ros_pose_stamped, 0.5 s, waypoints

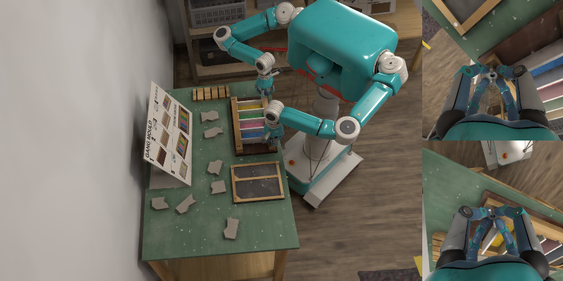R 285 -188 49, 0 0 -100, 87 49 0, 16, tips 0 -14 121, 14 0 121, 0 15 121, -14 0 121. L 466 31 49, 0 0 -100, 87 -49 0, 22, tips 0 18 123, 17 0 123, 0 -18 123, -18 0 123. Base. Camera 1224 668 1509, -32 -47 -82, -73 67 -11
right_pose: {position: {x: 0.2853, y: -0.1879, z: 0.0486}, orientation: {x: 0.503, y: 0.864, z: 0.001, w: 0.001}}
right_gripper: {position: 0.0155}
right_thumb: {thumb_x: 0.0000, thumb_y: -0.0141, thumb_z: 0.1212}
right_index: {index_x: 0.0137, index_y: 0.0000, index_z: 0.1215}
right_middle: {middle_x: 0.0000, middle_y: 0.0148, middle_z: 0.1214}
right_ring: {ring_x: -0.0140, ring_y: 0.0000, ring_z: 0.1212}
left_pose: {position: {x: 0.4658, y: 0.0307, z: 0.0492}, orientation: {x: 0.862, y: 0.507, z: -0.001, w: 0.001}}
left_gripper: {position: 0.0221}
left_thumb: {thumb_x: 0.0000, thumb_y: 0.0178, thumb_z: 0.1234}
left_index: {index_x: 0.0175, index_y: 0.0000, index_z: 0.1231}
left_middle: {middle_x: 0.0000, middle_y: -0.0176, middle_z: 0.1231}
left_ring: {ring_x: -0.0177, ring_y: 0.0000, ring_z: 0.1234}
base: {forward: 0.0000, left: 0.0000, turn_left: 0.000}

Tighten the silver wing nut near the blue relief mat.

right_pose: {position: {x: 0.2839, y: -0.1894, z: 0.0486}, orientation: {x: 0.866, y: 0.499, z: 0.000, w: 0.001}}
right_gripper: {position: 0.0010}
right_thumb: {thumb_x: 0.0000, thumb_y: -0.0127, thumb_z: 0.1205}
right_index: {index_x: 0.0127, index_y: 0.0000, index_z: 0.1219}
right_middle: {middle_x: 0.0000, middle_y: 0.0107, middle_z: 0.1203}
right_ring: {ring_x: -0.0135, ring_y: 0.0000, ring_z: 0.1215}
left_pose: {position: {x: 0.4658, y: 0.0307, z: 0.0472}, orientation: {x: 1.000, y: -0.015, z: 0.000, w: 0.002}}
left_gripper: {position: 0.0213}
left_thumb: {thumb_x: 0.0000, thumb_y: 0.0179, thumb_z: 0.1234}
left_index: {index_x: 0.0176, index_y: 0.0000, index_z: 0.1233}
left_middle: {middle_x: 0.0000, middle_y: -0.0177, middle_z: 0.1235}
left_ring: {ring_x: -0.0181, ring_y: 0.0000, ring_z: 0.1235}
base: {forward: -0.0002, left: 0.0000, turn_left: 0.000}
